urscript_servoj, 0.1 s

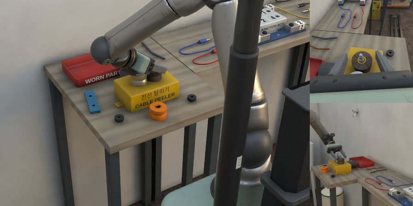R joints 11 20 46 118 -64 88 -40, 460 22 106, 21 -81 -55, -97 -24 0, 66. Torso joints 391. Camera -680 709 911, 70 -42 -58, -51 -86 1
servoj([0.1834, 0.3567, 0.7966, 2.0554, -1.1238, 1.5432, -0.6959])
rq_move(101)
set_torso([0.391])

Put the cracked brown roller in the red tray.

servoj([0.1711, 0.3798, 0.7876, 2.0643, -1.1351, 1.5386, -0.6667])
rq_move(194)
